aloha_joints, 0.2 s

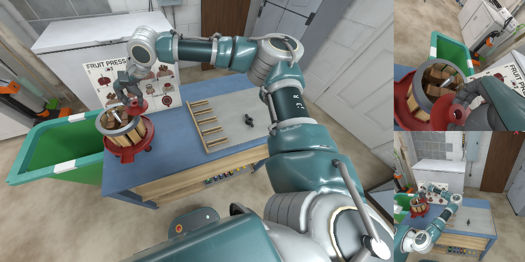R joints 98 27 -90 95 92 -57 8, 549 81 242, -1 -1 -100, 49 87 -1, 28, tips 15 25 124, 25 67 125, 5 69 125, -11 42 56, -22 42 51. Torso joints 711. Base. Head -18 55. Camera 124 -25 591, 54 -18 -82, -32 -95 0
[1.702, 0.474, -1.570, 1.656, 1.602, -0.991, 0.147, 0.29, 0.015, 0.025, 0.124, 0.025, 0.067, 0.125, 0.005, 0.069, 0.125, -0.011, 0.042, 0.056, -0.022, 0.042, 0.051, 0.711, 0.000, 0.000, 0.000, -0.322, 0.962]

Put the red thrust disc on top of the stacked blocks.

[1.769, 0.295, -1.586, 1.533, 1.563, -1.006, 0.321, 0.13, 0.019, 0.055, 0.113, 0.022, 0.052, 0.120, 0.006, 0.054, 0.119, -0.010, 0.042, 0.056, -0.022, 0.042, 0.051, 0.709, 0.000, 0.000, 0.000, -0.321, 0.961]
